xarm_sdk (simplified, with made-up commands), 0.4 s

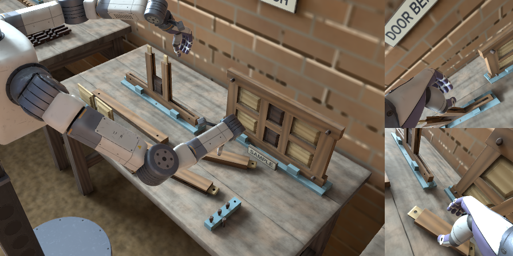R 614 -368 74, -6 13 -99, 84 54 2, 66, tips 15 6 125, 21 87 125, 4 87 125, -13 88 122, -27 88 110. L 669 -93 339, 0 0 -100, -100 0 0, 20, tips 15 -30 124, 21 -64 125, 4 -64 125, -13 -65 122, -28 -66 109. Base. Camera -209 -1052 1098, 52 54 -66, 72 -69 1
right.set_servo_cartesian([614.2, -368.0, 73.7, 179.0, -8.3, 122.5])
right.set_gripper_position(582)
right.move_thumb(14.7, 6.4, 124.7)
right.move_index(21.0, 87.3, 125.3)
right.move_middle(4.3, 86.9, 124.9)
right.move_ring(-12.6, 87.8, 121.6)
right.move_little(-26.8, 88.0, 109.5)
left.set_servo_cartesian([669.1, -93.4, 339.0, -179.9, 0.1, -89.8])
left.set_gripper_position(173)
left.move_thumb(15.3, -29.6, 124.0)
left.move_index(21.2, -64.3, 125.1)
left.move_middle(4.0, -64.0, 125.4)
left.move_ring(-12.6, -64.6, 121.7)
left.move_little(-27.7, -66.4, 109.4)
base.move(0.0, 0.0, 0.0)

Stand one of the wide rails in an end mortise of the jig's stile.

right.set_servo_cartesian([614.8, -378.1, 56.0, 179.8, -10.0, 121.2])
right.set_gripper_position(583)
right.move_thumb(14.8, 6.9, 124.6)
right.move_index(20.9, 87.5, 125.3)
right.move_middle(4.3, 87.1, 124.9)
right.move_ring(-12.6, 88.0, 121.6)
right.move_little(-27.2, 89.2, 109.5)
left.set_servo_cartesian([669.0, -93.3, 339.0, -179.9, 0.0, -89.8])
left.set_gripper_position(171)
left.move_thumb(15.4, -29.4, 124.0)
left.move_index(20.8, -65.0, 125.1)
left.move_middle(4.0, -64.0, 125.5)
left.move_ring(-12.5, -64.4, 122.2)
left.move_little(-27.7, -66.5, 109.4)
